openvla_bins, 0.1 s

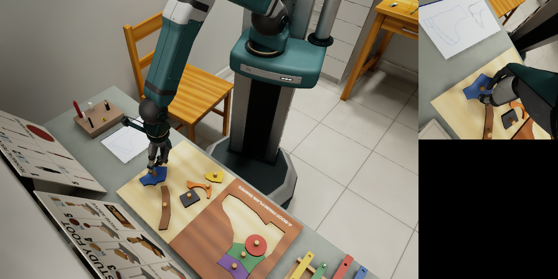R -174 94 918, -29 92 26, 39 -13 91, 1, tips 18 35 125, 19 59 108, 6 43 74. Base. Camera 814, 0 -66 -75

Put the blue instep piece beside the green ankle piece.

127 128 128 128 128 128 2 128 128 128 128 128 128 128 128 128 128 128 128
